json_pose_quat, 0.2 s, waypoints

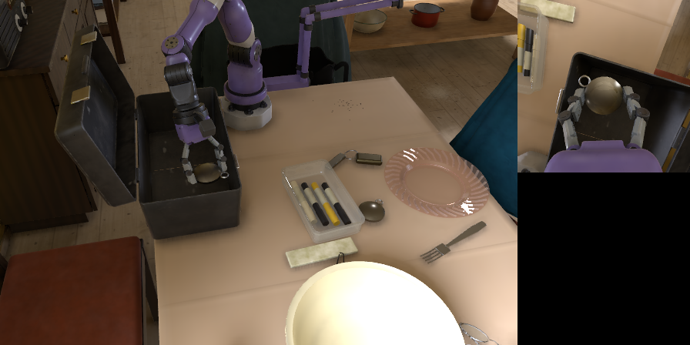R 368 -149 135, 38 15 -91, 34 -94 -1, 58. Camera 1053 -183 763, -72 15 -68, 21 98 0
{"arm": {"position": [0.368, -0.149, 0.135], "rotation": [0.040, -0.963, -0.170, -0.205], "gripper": 0.058}}

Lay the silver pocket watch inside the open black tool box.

{"arm": {"position": [0.362, -0.167, 0.091], "rotation": [0.032, -0.966, -0.153, -0.206], "gripper": 0.048}}
